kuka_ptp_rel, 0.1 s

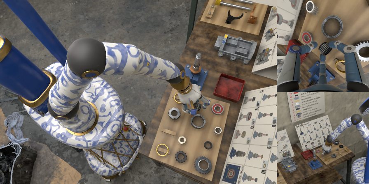R joints -34 29 13 115 -57 25 -98, 465 314 61, 44 8 -90, -88 -19 -44, 37, tips 0 -26 147, 23 13 147, -24 13 147. Torso joints 504. Base. Camera 511 -13 919, -32 27 -91, 83 55 -13

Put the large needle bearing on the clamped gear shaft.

PTP_REL {A1 3.39, A2 1.85, A3 3.76, A4 -3.48, A5 5.17, A6 4.48, A7 -6.51}
GRIP(22.5)
